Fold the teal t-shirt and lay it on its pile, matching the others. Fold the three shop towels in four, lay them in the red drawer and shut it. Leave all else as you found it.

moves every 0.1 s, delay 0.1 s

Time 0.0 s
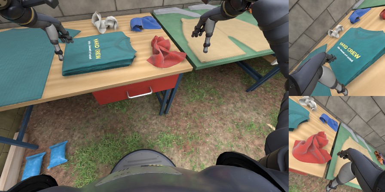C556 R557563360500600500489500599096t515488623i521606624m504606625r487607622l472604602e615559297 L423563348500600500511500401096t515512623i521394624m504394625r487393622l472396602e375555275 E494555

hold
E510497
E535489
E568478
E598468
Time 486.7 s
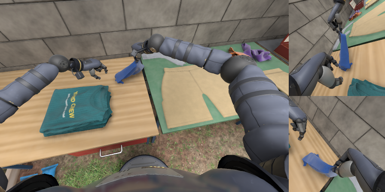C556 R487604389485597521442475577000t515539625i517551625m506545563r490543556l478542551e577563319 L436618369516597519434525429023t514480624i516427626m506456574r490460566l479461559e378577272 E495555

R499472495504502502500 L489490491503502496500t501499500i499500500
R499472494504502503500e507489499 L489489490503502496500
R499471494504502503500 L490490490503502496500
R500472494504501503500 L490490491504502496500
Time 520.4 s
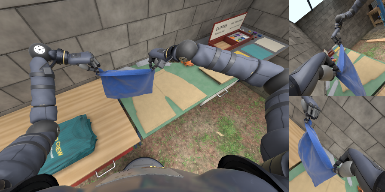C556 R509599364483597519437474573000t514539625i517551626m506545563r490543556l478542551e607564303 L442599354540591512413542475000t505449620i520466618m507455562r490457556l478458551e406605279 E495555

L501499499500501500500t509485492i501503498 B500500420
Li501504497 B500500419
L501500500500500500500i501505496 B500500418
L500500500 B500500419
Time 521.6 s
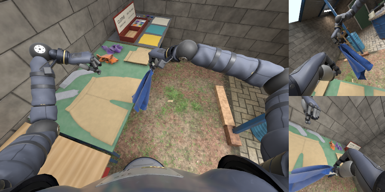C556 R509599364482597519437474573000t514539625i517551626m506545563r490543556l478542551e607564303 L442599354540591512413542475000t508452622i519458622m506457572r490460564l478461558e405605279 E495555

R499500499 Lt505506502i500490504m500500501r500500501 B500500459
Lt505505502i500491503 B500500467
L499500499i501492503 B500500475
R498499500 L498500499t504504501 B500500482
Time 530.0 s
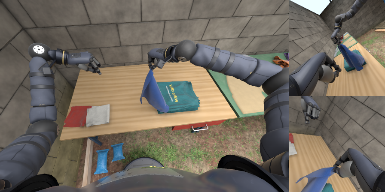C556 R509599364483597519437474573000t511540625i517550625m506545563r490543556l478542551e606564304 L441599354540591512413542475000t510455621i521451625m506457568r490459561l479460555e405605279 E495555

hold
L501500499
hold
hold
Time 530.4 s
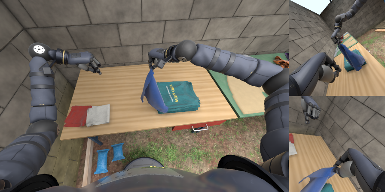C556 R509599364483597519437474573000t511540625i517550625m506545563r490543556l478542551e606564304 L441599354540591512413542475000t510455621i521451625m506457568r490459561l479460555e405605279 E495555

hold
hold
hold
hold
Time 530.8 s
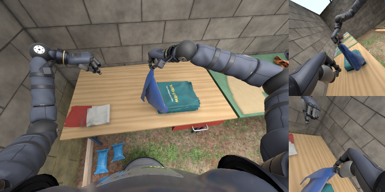C556 R509599364483597519437474573000t511540625i517550625m506545563r490543556l478542551e606564304 L441599354540591512413542475000t510455621i521451625m506457568r490459561l479460555e405605279 E495555

hold
hold
hold
hold
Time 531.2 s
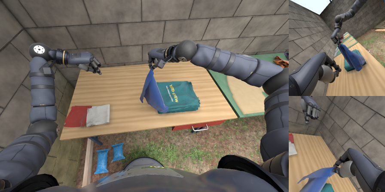C556 R509599364483597519437474573000t511540625i517550625m506545563r490543556l478542551e606564304 L441599354540591512413542475000t510455621i521451625m506457568r490459561l479460555e405605279 E495555

hold
hold
hold
hold
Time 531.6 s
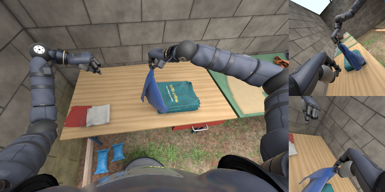C556 R509599364483597519437474573000t511540625i517550625m506545563r490543556l478542551e606564304 L441599354540591512413542475000t510455621i521451625m506457568r490459561l479460555e405605279 E495555

hold
hold
hold
hold
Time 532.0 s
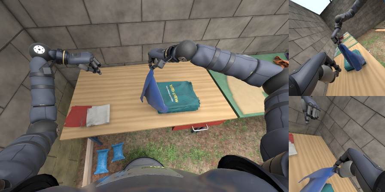C556 R509599364483597519437474573000t511540625i517550625m506545563r490543556l478542551e606564304 L441599354540591512413542475000t510455621i521451625m506457568r490459561l479460555e405605279 E495555

hold
hold
hold
hold
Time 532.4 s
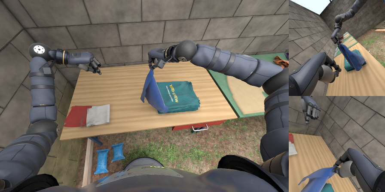C556 R509599364483597519437474573000t511540625i517550625m506545563r490543556l478542551e606564304 L441599354540591512413542475000t510455621i521451625m506457568r490459561l479460555e405605279 E495555

hold
hold
hold
hold
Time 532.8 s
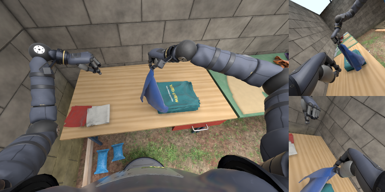C556 R509599364483597519437474573000t511540625i517550625m506545563r490543556l478542551e606564304 L441599354540591512413542475000t510455621i521451625m506457568r490459561l479460555e405605279 E495555

hold
hold
hold
hold
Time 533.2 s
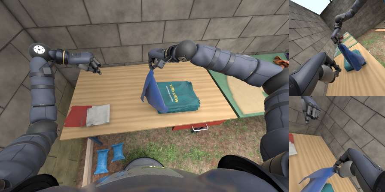C556 R509599364483597519437474573000t511540625i517550625m506545563r490543556l478542551e606564304 L441599354540591512413542475000t510455621i521451625m506457568r490459561l479460555e405605279 E495555

hold
hold
hold
hold
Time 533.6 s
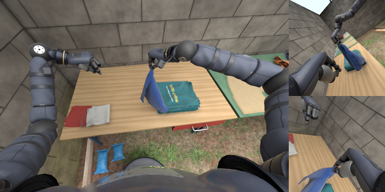C556 R509599364483597519437474573000t511540625i517550625m506545563r490543556l478542551e606564304 L441599354540591512413542475000t510455621i521451625m506457568r490459561l479460555e405605279 E495555

hold
hold
hold
hold
hold
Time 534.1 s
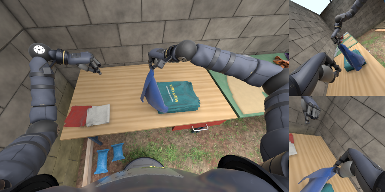C556 R509599364483597519437474573000t511540625i517550625m506545563r490543556l478542551e606564304 L441599354540591512413542475000t510455621i521451625m506457568r490459561l479460555e405605279 E495555

hold
hold
hold
hold
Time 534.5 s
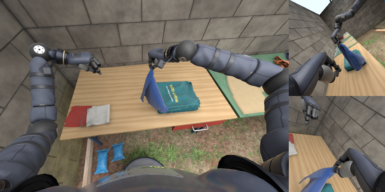C556 R509599364483597519437474573000t511540625i517550625m506545563r490543556l478542551e606564304 L441599354540591512413542475000t510455621i521451625m506457568r490459561l479460555e405605279 E495555

hold
hold
Li500498501m500500501
Lt500509502i500486503m500501510
Lt501533505i502465504m499494532r500500501l500500501
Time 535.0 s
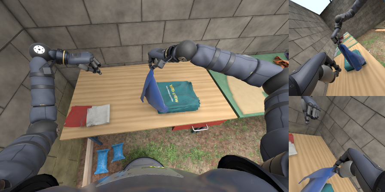C556 R509599364483597519437474573000t511540625i517550625m506545563r490543556l478542551e606564304 L441599354540591512413542475000t510455621i521450625m506457569r490459561l479460555e405605279 E495555

Lt501544503i505452500m499468551r500500502l500500502
Lt503545499i505456496m501445544r500500503
Li503475495m501450523l500500502
Lt503514498i500489497r500500502l500500502
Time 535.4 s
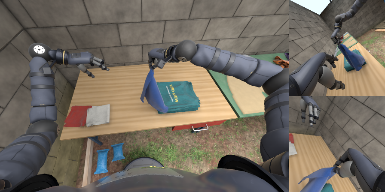C556 R509599364483597519437474573000t511540625i517550625m506545563r490543556l478542551e606564304 L441599354540591512413542475080t512503625i525399626m506417625r490459563l478460557e405605279 E495555

Lt501506498m500485499
Lt501503499r500501501
Lt500496501i499502501m500501500r500501501l501501501
L501502498500497500500t501491501i500505501m500505500
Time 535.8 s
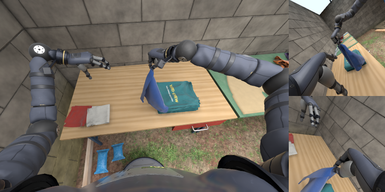C556 R509599364483597519437474573000t511540625i517550625m506545563r490543556l478542551e606564304 L441599354540591512413542475096t514513623i525394624m506395625r490459565l478460559e405605279 E495555

L503505496501494501500t501491501i499505501m500505500r500500501
L505508493501490502500t501494500i499506500m500505500
L507511490501486502500t500494500i499505500m500505500
L509512489502484502500t500493500i500505500m500505500
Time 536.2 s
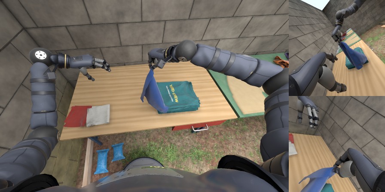C556 R509599364483597519437474573000t511540625i517550625m506545563r490543556l478542551e606564304 L443602352537591517415541465085t515502624i524402625m506402625r490460566l479461559e405609274 E495555

L509512489502483502500t500493500i500505500m500505500
L509513490502483502500t500493500i500505500m500505500
L510513491501484502500t500493500i500505500m500505500
L510513491501484502500t500494500i500505500m500505500
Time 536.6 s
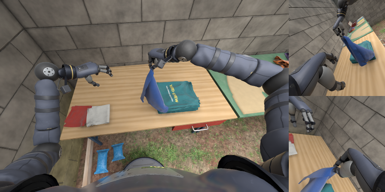C556 R509599364483597519437474573000t511540625i517550625m506545563r490543556l478542551e606564304 L446608348528592528426539446070t515493624i523408625m506409625r490460566l479461559e407618262 E495555

L510513491502484503500t500495500i500505500m500505500
L510512491502484503500t500495500i500505500m500505500
L510512492502484502500i500505500m500505500e522515479
L510513493502483502500t500496500i500505500m500505500
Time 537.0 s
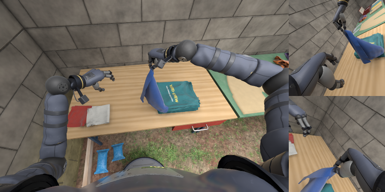C556 R509599364483597519437474573000t511540625i517550625m506545563r490543556l478542551e606564304 L450613345517592536440538430057t515487624i523415625m506415625r490460566l479461559e413624252 E495555

L511513493501483503500t500497500i500505500m500505500
L511512493501484503500t500497500i500505500m500505500e523509482
L510512494502484503500t500497500i500505500m500505500e517507482
L510512495502483503500t500497500i500505500m500505500e515506484
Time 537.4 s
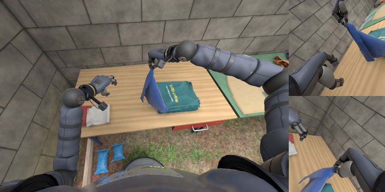C556 R509599364483597519437474573000t511540625i517550625m506545563r490543556l478542551e606564304 L454619342504591541458538418047t515483624i523421625m506421625r490460566l479461559e424630243 E495555

L510512495502483503500t500497500i500505500m500505500e517505486
L510512496501484503500t500497500i500505500m500505500e518504488
L511512496501484502500t500497500i500505500m500505500e520503490
L511512497502483502500t500497500i500505500m500505500e520503492
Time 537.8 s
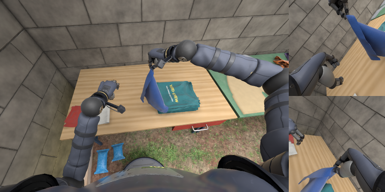C556 R509599364483597519437474573000t511540625i517550625m506545563r490543556l478542551e606564304 L459624340490590542478539410037t515480624i523427625m506428625r490460566l479461559e431632237 E495555

L510512498502483503500t500497500i500505500m500505500e519503495
L510512498501483503500t500497500i500505500m500505500e519502499
L511511499501484503500t500496500i500505500m500505500e518501502
L507507500501489502500i500505500m500505500e511500503
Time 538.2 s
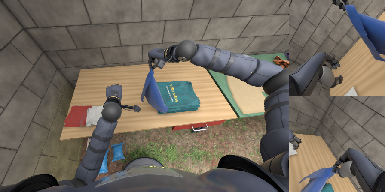C556 R509599364483597519437474573000t511540625i517550625m506545563r490543556l478542551e606564304 L463629339476589539501541409027t515476624i523434625m506434625r490460566l479461559e440633234 E495555

L502503500501495501500t500496500i500505500m500505500e504500501
Lt500496500i500505500m500505500
Lt500496500i500505500m500505500
Lt500496500i500506500m500505500
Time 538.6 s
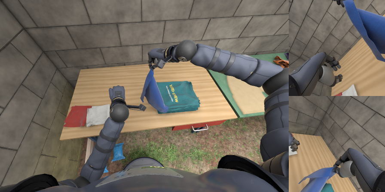C556 R509599364483597519437474573000t511540625i517550625m506545563r490543556l478542551e606564304 L464630339472588539507542409016t515472624i523440626m506440625r490460566l479461559e443633235 E495555

Lt500496500i500506500m500505500
L501500500t500496500i500506500m500505500
L504504499501496498500t500496500i500505500m500505500e501500501
L508508499503491496500t500496500e503500502
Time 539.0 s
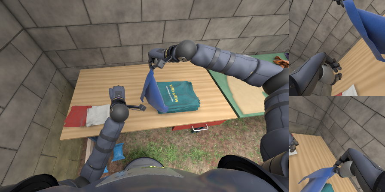C556 R509599364483597519437474573000t511540625i517550625m506545563r490543556l478542551e606564304 L464631339472588539508542410005t515467624i524447626m506447626r490460566l479461559e443633235 E495555

L509510500504489492500t500496500e501500502
L509511500505490488500t500495500e498500501
L509511500506491487500t500495500e495500500
L509511499506492487500t500495500e495500500
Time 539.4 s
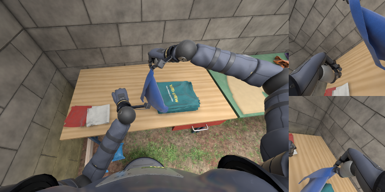C556 R509599364483597519437474573000t511540625i517550625m506545563r490543556l478542551e606564304 L469635339479589541527545415000t515462624i524449626m506449626r490460566l479461559e443633236 E495555

L509511499505492487500t500497500i500501500m500501500e496500500
L509511499505492487500t501490496i499506497m500505497r500500499l500500499e497500501
L509511500506491487500t502483493i498510496m499509495r500500497l500500497e497500502
L510511500506491486500t502477490i497511495m499511494e497500503
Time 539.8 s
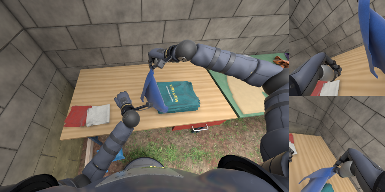C556 R509599364483597519437474573000t511540625i517550625m506545563r490543556l478542551e606564304 L473640339491588547546545424000t515459624i524452625m506451625r490460566l479461559e442633236 E495555

L510511500506492486500t502482493i498506497m500507496r500500497l501499497e498499504
L510511500506492487500t502492497i499501499m501502499r500500497l501499498e498499504
L510511500505492487500t501500500i500498501m501498501r500500497l501499498e499499506
L511511500505492487500t500499499r500500497l500500498e501500506
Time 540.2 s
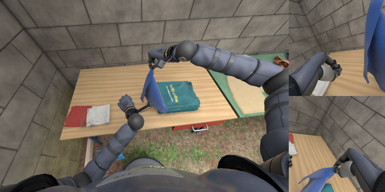C556 R509599364483597519437474573000t511540625i517550625m506545563r490543556l478542551e606564304 L478645339502584554564540435000t515457624i524450625m506451625r490460562l479460555e440633237 E495555

L511511501506491486500t500499499m499500500r500499498e506500502
L511511501506491486500i499502499
L511511501506492487500r499499500l500500501
L511510501506492487500
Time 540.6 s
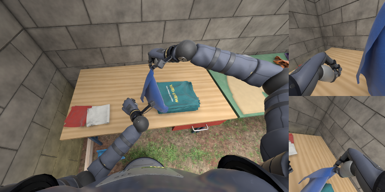C556 R509599364483597519437474573000t511540625i517550625m506545563r490543556l478542551e606564304 L483650340511577562580531448000t515458623i524450625m505450625r490459559l479460554e443633238 E495555

L511510501506491487500r500500501
L512511502505491487500m501501499e511499503
L512511503505492486500e504499510
L512511503506492486500t500497499i499502499e502499512
